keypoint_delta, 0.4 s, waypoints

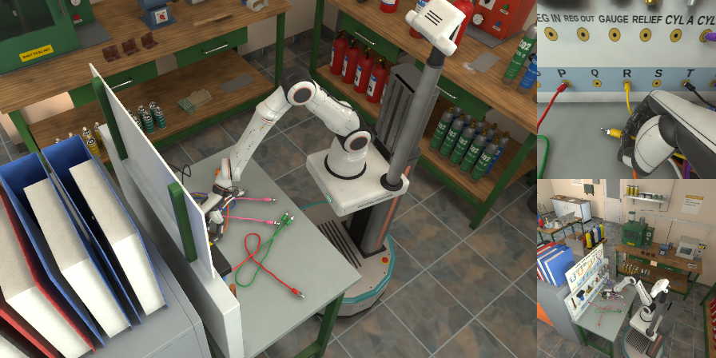R -201 1408 858, 16 84 -52, -95 -1 -30, 0, tips 24 56 155, 26 75 157, 9 61 102, -14 57 91, -30 56 82. Base. Camera 1409, 1 77 64, 100 -1 0

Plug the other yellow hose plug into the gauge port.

R501503500505498501497498498t502516492i503486492m500500494r500501494l500502495 B500500500
